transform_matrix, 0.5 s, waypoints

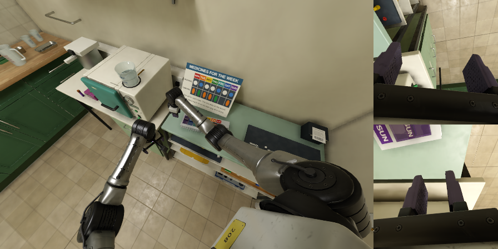R 615 -318 1027, 1 0 -100, -52 86 0, 30. L 513 -76 1077, 0 0 -100, 0 100 0, 94. Base. Camera 210 -45 1713, 37 -34 -87, -67 -74 0
right matrix: -0.857 -0.515 0.005 0.615 -0.515 0.857 -0.001 -0.318 -0.004 -0.003 -1.000 1.027; gripper: 0.030
left matrix: -1.000 0.000 0.000 0.513 0.000 1.000 0.001 -0.076 0.000 0.001 -1.000 1.077; gripper: 0.094
base: 0.000 0.000 0.000

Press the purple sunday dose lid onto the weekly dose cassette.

right matrix: -0.857 -0.515 0.005 0.616 -0.515 0.857 -0.001 -0.316 -0.004 -0.003 -1.000 1.028
left matrix: -1.000 0.000 0.000 0.512 0.000 1.000 0.000 -0.076 0.000 0.000 -1.000 1.077
